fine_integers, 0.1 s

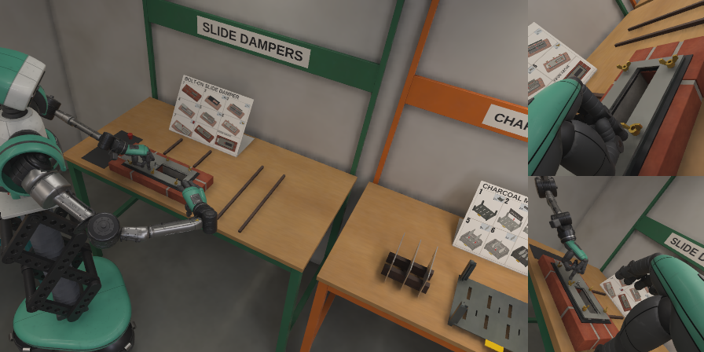R 475 -301 238, -1 65 -76, 0 76 65, 96, tips 15 -8 124, 21 102 125, 4 103 125, -13 103 121, -27 98 105. L 447 111 85, 30 -15 -94, -94 15 -32, 0, tips 21 -44 80, 18 -45 124, 6 -44 74, -10 -40 66, -22 -39 60. Base. Camera 120 -1430 1397, 39 64 -66, 88 -46 8
47462,-30111,23848,61,-29377,-10817,9569,1521,-809,12415,2081,10234,12529,444,10286,12519,-1252,10295,12120,-2722,9832,10539,44694,11134,8537,-19114,22708,-4688,0,2121,-4401,8026,1765,-4545,12365,594,-4382,7431,-978,-3988,6649,-2220,-3877,6004,0,0,0

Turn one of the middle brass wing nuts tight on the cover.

47484,-30101,23839,61,-29377,-10815,9600,1524,-818,12413,2077,10231,12530,444,10353,12520,-1247,10368,12202,-2797,10151,10327,45836,11270,7406,-19117,22714,-4685,0,2124,-4463,8040,1736,-4734,12389,592,-4393,7423,-967,-3983,6659,-2219,-3879,5998,4,7,1
